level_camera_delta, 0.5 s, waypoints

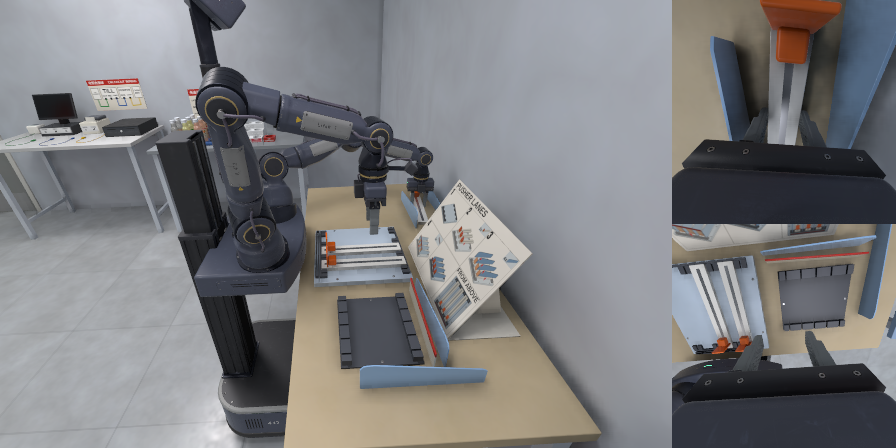R 77 408 703, 0 100 0, 4 0 -100, 60. L 349 664 1297, 0 100 0, 100 0 -8, 43. Base. Camera 1500, -2 50 86, 100 4 0

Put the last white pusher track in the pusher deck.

R500500500 L491424492499494499488 B500500500
